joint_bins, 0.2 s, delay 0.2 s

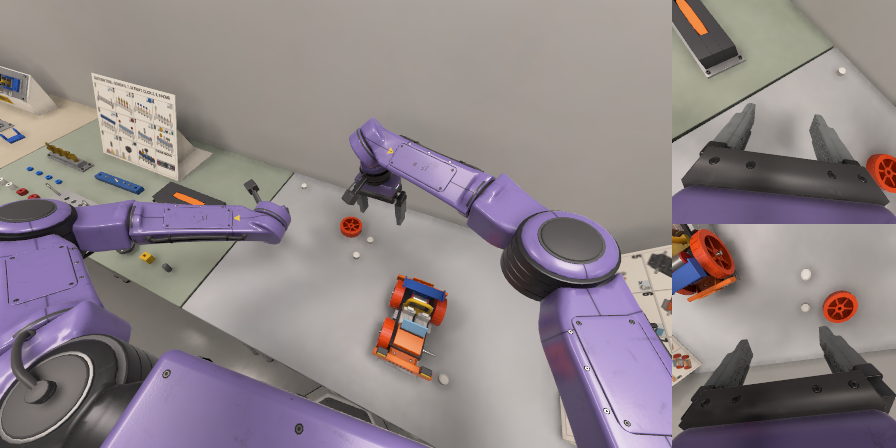R joints 96 -8 78 51 56 114 -143, 568 41 1022, 5 -22 -97, 29 94 -19, 94. L joints 88 69 69 124 -120 -97 -44, 511 347 958, 56 44 -70, 61 -79 0, 78. Torso joints 814. Base. Camera 121 24 1523, 59 18 -79, 30 -95 0

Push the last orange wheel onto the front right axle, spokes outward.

106 123 135 116 117 88 117 255 129 129 128 129 129 127 128 210 127 128 128 128
